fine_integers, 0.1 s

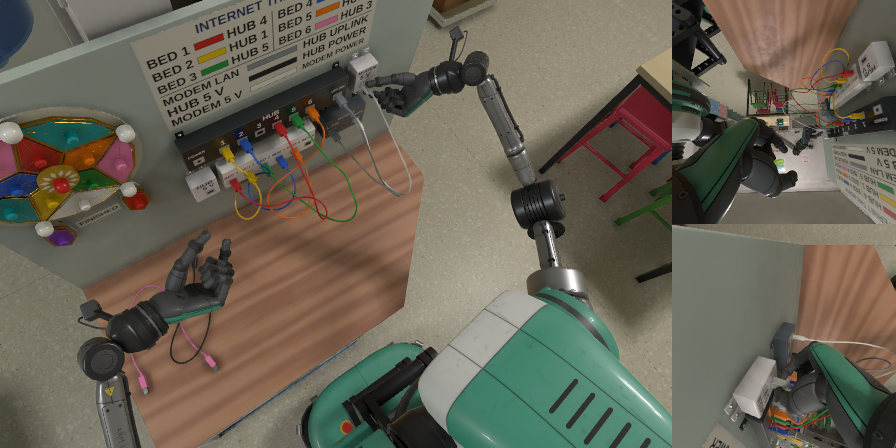R 697 -218 352, 59 81 -3, 3 -6 -100, 3, tips 14 36 123, 15 63 126, 6 45 62, -10 43 55, -22 42 51. L 511 238 439, 50 -80 32, 29 51 81, 17, tips 15 -25 125, 16 -69 125, 6 -43 74, -10 -40 66, -21 -39 60. Base. Camera 237 261 1099, 28 -29 -92, -55 -83 9
69711,-21805,35196,-15596,4621,-5329,264,1441,3612,12294,1527,6263,12574,650,4488,6243,-968,4306,5547,-2199,4164,5067,51070,23849,43879,10571,6507,151,1653,1485,-2460,12452,1554,-6905,12539,612,-4320,7409,-959,-3993,6583,-2107,-3867,5987,0,0,0

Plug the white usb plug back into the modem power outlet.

69732,-21771,35132,-15598,4622,-5328,1003,1541,2912,12394,1440,6638,12598,650,4488,6443,-968,4206,5747,-2157,4148,5092,51076,23857,43877,10570,6507,150,1690,1549,-2388,12450,1542,-6922,12536,570,-4344,7342,-969,-4002,6505,-2084,-3860,5992,5,1,1
